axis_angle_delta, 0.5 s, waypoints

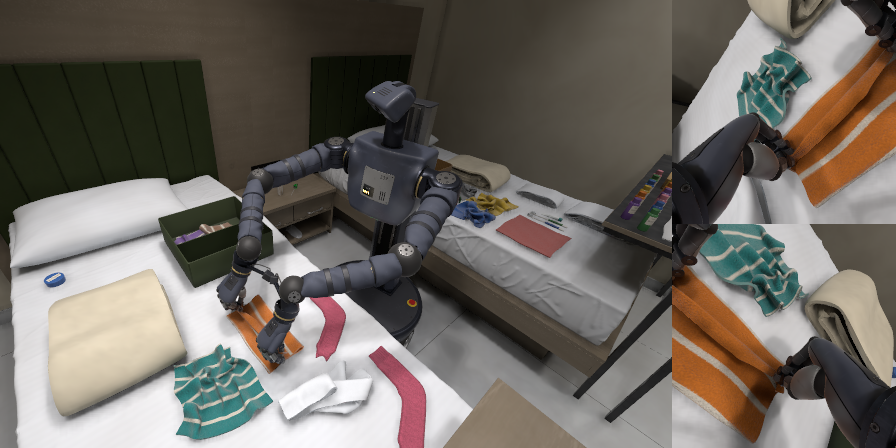R 656 -147 619, -24 -9 -97, 97 -5 -24, 0, tips 14 49 122, 22 49 125, 2 51 127, -12 47 121, -28 49 109. L 689 64 618, -20 17 -97, -92 30 24, 0, tips 16 -38 125, 22 -52 126, 4 -50 126, -12 -47 122, -27 -48 109. Base. Camera 1055 478 1437, -68 -47 -56, -60 79 7

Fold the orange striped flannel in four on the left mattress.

right position: 1.5 -0.4 -1.3; rotation: 0.02 0.99 -0.14 2.2; thumb: 0.7 3.2 -2.1; index: -0.4 -2.4 -1.2; middle: 0.4 -1.4 -0.8; ring: 0.0 0.0 0.0; little: 0.0 0.0 0.0
left position: 1.4 -0.3 -1.3; rotation: 0.37 0.93 0.03 1.9; thumb: 0.5 -4.2 -2.4; index: -0.3 2.4 -1.2; middle: 0.1 1.3 -0.8; ring: 0.0 0.0 0.0; little: 0.0 -0.1 0.0
base: 0.0 0.0 0.0
